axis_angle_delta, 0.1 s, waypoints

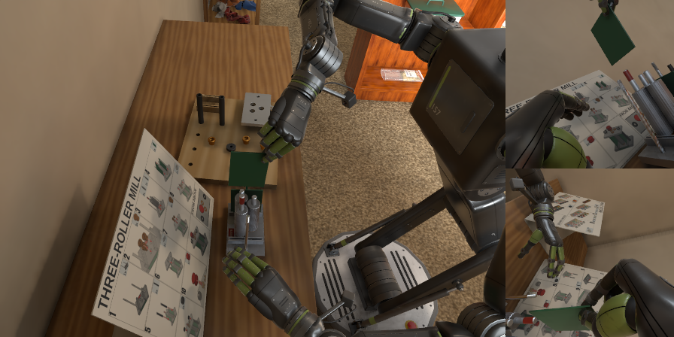R 532 56 304, 57 3 -82, 19 97 16, 0, tips 15 39 124, 17 51 125, 7 45 63, -10 42 56, -22 42 51. L 581 207 107, 44 -67 -60, -42 43 -80, 96, tips 15 12 123, 21 -106 124, 4 -106 125, -13 -107 122, -28 -104 102. Base. Camera 668 555 839, -14 -65 -74, -99 16 5

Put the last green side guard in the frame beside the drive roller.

right position: -0.3 3.4 -1.4; rotation: -0.26 -0.80 0.55 0.6; gripper: 0.0; thumb: 0.4 2.3 -1.0; index: 0.4 -2.2 -1.1; ring: 0.0 0.0 0.0; little: 0.1 -0.1 0.1
left position: 0.0 0.0 0.0; thumb: 0.0 0.0 0.0; index: 0.0 0.0 0.0; middle: 0.0 0.0 0.0
base: 0.0 0.0 0.0
